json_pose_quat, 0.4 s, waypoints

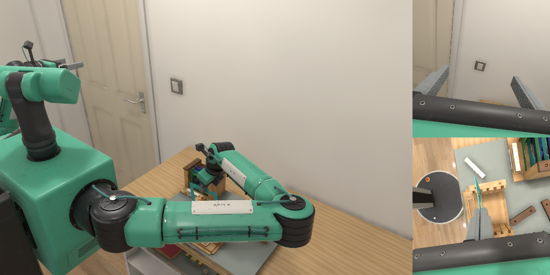R 496 -155 242, -1 39 -92, 100 0 -1, 0. L 420 455 626, 100 5 -7, 5 -100 5, 110. Base. Camera -220 -757 1009, 67 55 -50, 63 -78 -1
{"right": {"position": [0.496, -0.155, 0.242], "rotation": [0.145, -0.693, -0.693, -0.140], "gripper": 0.000}, "left": {"position": [0.420, 0.455, 0.626], "rotation": [0.002, 0.731, 0.039, 0.681], "gripper": 0.110}, "base": [0.000, 0.000, 0.000]}

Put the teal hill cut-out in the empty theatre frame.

{"right": {"position": [0.495, -0.154, 0.223], "rotation": [0.140, -0.692, -0.694, -0.140]}, "left": {"rotation": [0.001, 0.731, 0.038, 0.682]}}
